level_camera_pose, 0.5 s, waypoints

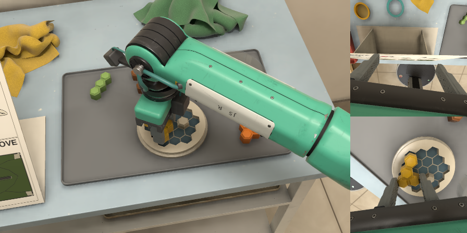R -38 647 407, 0 100 -1, 37 1 93, 42. L -431 369 411, 0 100 0, 100 0 1, 110. Camera 701, -2 83 55, 100 3 0
R490662352500600499537501593042 L392592353500600500600500501110

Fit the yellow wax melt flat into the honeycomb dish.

R490665352499600499537501593034
